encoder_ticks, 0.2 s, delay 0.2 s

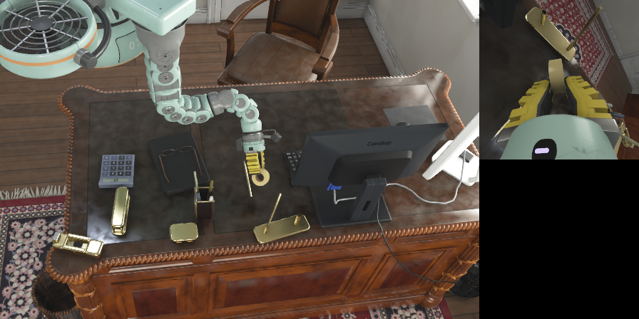R joints -52 1 -2 27 -53 -34 20, 551 99 134, 56 -46 -68, 10 -78 61, 15. Torso joints 728. Camera 1015 -814 1503, -31 53 -79, 80 59 8
1459,2055,2023,2350,1447,1660,2271,15,728

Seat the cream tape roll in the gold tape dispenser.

1682,2056,2015,2365,1436,1659,1991,7,728
